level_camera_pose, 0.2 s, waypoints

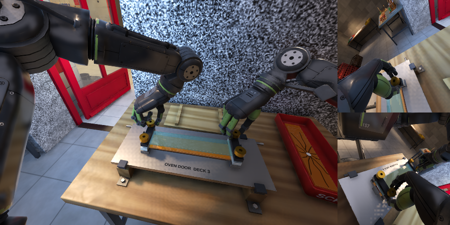R 204 300 301, -1 100 0, -96 -1 -29, 29, tips 15 25 125, 23 69 125, 7 69 126, -10 40 66, -21 39 60. L -62 299 349, 0 100 -1, 100 0 -1, 29, tips 15 -25 124, 24 -69 125, 6 -69 125, -10 -40 65, -21 -39 58. Base. Camera 430, 0 60 80, 100 0 0
R551575325499600500404499471029t500500500i500500500m500500500r500500500l500500500 L484575337500600499600500499029t500500500i500500500m500500500r500500500l500500500 B500500500

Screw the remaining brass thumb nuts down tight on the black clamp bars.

R551575325500600500404500471029 L485575337500600499600500498028l500500502
